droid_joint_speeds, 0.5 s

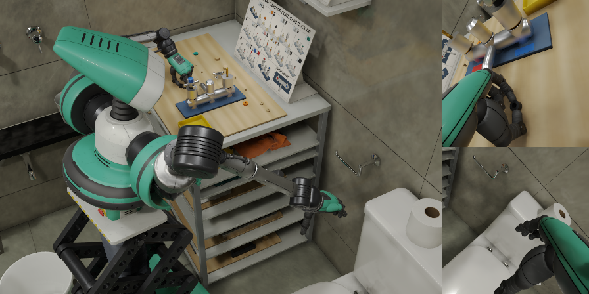R joints 24 147 -51 128 -2 12 124, 361 -468 933, 0 0 -100, 100 0 0, 96, tips 15 -12 123, 21 106 124, 4 106 125, -13 107 122, -28 104 102. L joints 99 69 -102 68 132 -73 -88, 522 413 846, 0 0 -100, -22 98 0, 6, tips 18 -32 107, 18 -61 108, 6 -45 63, -10 -43 56, -22 -42 51. Torso joints 202. Base. Camera -407 -1041 2045, 45 59 -67, 77 -63 -4

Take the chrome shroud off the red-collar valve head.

[0.00, 0.00, 0.00, 0.00, 0.00, 0.00, 0.00, 0.00, 0.000, 0.000, 0.000, 0.000, 0.000, 0.000, 0.000, 0.000, 0.000, 0.000, 0.000, 0.000, 0.000, 0.000, 0.000, 0.11, 0.03, 0.08, 0.06, -0.07, -0.12, 0.15, 0.88, 0.000, 0.007, 0.000, 0.000, -0.008, 0.000, 0.000, -0.001, 0.009, 0.001, 0.001, 0.005, -0.001, 0.002, 0.005, 0.000, 0.000, 0.000, 0.000]
